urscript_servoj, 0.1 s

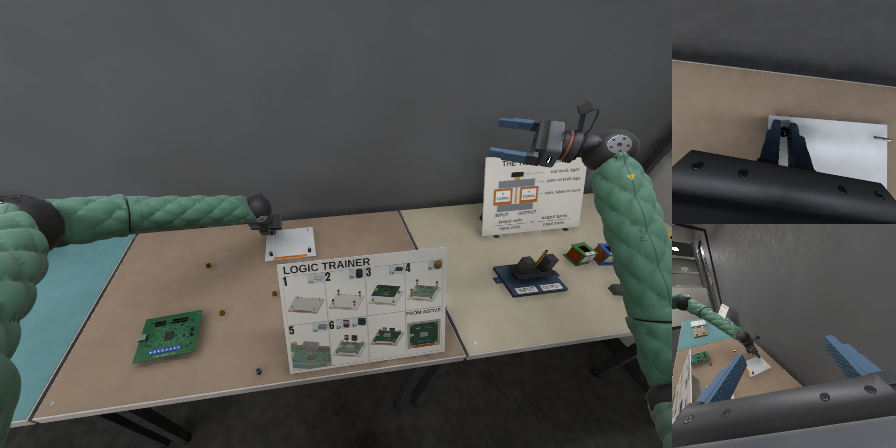R joints 26 42 1 105 -71 63 -57, 793 -369 477, 46 89 -7, 87 -43 23, 110. L joints 75 43 -104 87 -127 51 64, 904 285 28, 44 3 -90, 5 -100 0, 11. Torso joints 802. Base. Camera 148 2 767, 74 3 -68, 4 -100 0
servoj([0.4585, 0.7394, 0.0257, 1.8373, -1.2363, 1.0984, -0.9998]) # right
rq_move(0) # right
servoj([1.3119, 0.7568, -1.8170, 1.5200, -2.2121, 0.8917, 1.1232]) # left
rq_move(229) # left
set_torso([0.802])
set_base([0.000, 0.000, 0.0000])

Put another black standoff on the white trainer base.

servoj([1.3127, 0.7569, -1.8170, 1.5202, -2.2109, 0.8933, 1.1221]) # left
rq_move(192) # left
set_base([0.000, 0.000, -0.0001])
